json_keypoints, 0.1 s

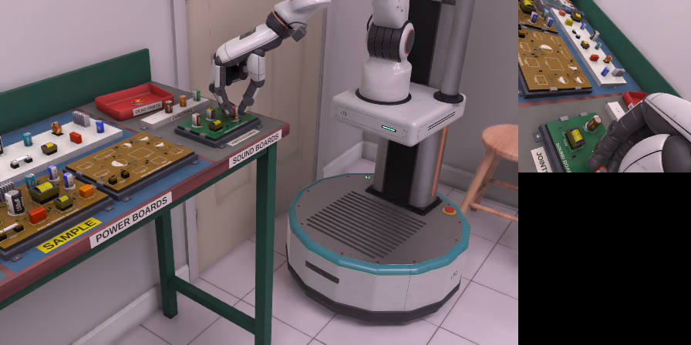R 697 4 873, 4 -4 -100, 66 -75 6, 4, tips 21 55 176, 34 80 178, 8 79 177, -15 61 79, -31 60 72. Camera 1552 881 1377, -64 -60 -48, -69 72 1
{"arm": {"points": [692.2, 9.3, 992.4, 689.2, 12.8, 871.9, 704.9, -4.8, 873.3], "thumb": [20.6, 54.7, 175.8], "index": [34.4, 80.3, 177.6], "middle": [8.2, 78.9, 177.2], "ring": [-14.7, 61.0, 79.3], "little": [-31.4, 59.7, 72.0]}}

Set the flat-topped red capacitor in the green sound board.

{"arm": {"points": [691.7, 9.1, 987.5, 689.9, 11.4, 867.1, 703.2, -3.6, 868.3], "thumb": [21.7, 66.5, 172.0], "index": [32.4, 72.1, 174.8], "middle": [8.0, 73.2, 174.4], "ring": [-15.0, 61.4, 78.8], "little": [-30.4, 59.0, 72.2]}}
